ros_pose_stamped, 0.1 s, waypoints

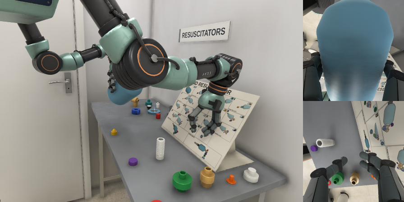R 506 -340 133, -6 24 -97, 83 -53 -18, 27, tips 0 -23 146, 12 22 147, -12 22 147. L 478 87 214, -2 -57 -82, 100 5 -7, 117, tips 0 67 146, 12 -67 147, -12 -67 147. Base. Camera -59 -670 396, 67 70 -25, 73 -68 4
right_pose: {position: {x: 0.5057, y: -0.3397, z: 0.1334}, orientation: {x: -0.874, y: -0.469, z: -0.032, w: 0.122}}
right_gripper: {position: 0.0273}
right_thumb: {thumb_x: 0.0000, thumb_y: -0.0227, thumb_z: 0.1455}
right_index: {index_x: 0.0115, index_y: 0.0218, index_z: 0.1468}
right_middle: {middle_x: -0.0115, middle_y: 0.0217, middle_z: 0.1466}
left_pose: {position: {x: 0.4775, y: 0.0869, z: 0.2142}, orientation: {x: 0.650, y: 0.699, z: -0.227, w: 0.193}}
left_gripper: {position: 0.1170}
left_thumb: {thumb_x: 0.0000, thumb_y: 0.0669, thumb_z: 0.1462}
left_index: {index_x: 0.0115, index_y: -0.0671, index_z: 0.1469}
left_middle: {middle_x: -0.0115, middle_y: -0.0673, middle_z: 0.1470}
base: {forward: 0.0000, left: 0.0000, turn_left: 0.000}

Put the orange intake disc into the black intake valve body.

right_pose: {position: {x: 0.4801, y: -0.4561, z: 0.1169}, orientation: {x: -0.898, y: -0.436, z: 0.055, w: 0.036}}
right_gripper: {position: 0.0275}
right_thumb: {thumb_x: 0.0000, thumb_y: -0.0230, thumb_z: 0.1456}
right_index: {index_x: 0.0115, index_y: 0.0220, index_z: 0.1469}
right_middle: {middle_x: -0.0115, middle_y: 0.0221, middle_z: 0.1467}
left_pose: {position: {x: 0.4774, y: 0.0871, z: 0.2149}, orientation: {x: 0.648, y: 0.702, z: -0.226, w: 0.192}}
left_gripper: {position: 0.1021}
left_thumb: {thumb_x: 0.0000, thumb_y: 0.0168, thumb_z: 0.1460}
left_index: {index_x: 0.0115, index_y: -0.0264, index_z: 0.1492}
left_middle: {middle_x: -0.0115, middle_y: -0.0256, middle_z: 0.1493}
base: {forward: 0.0001, left: 0.0005, turn_left: 0.001}
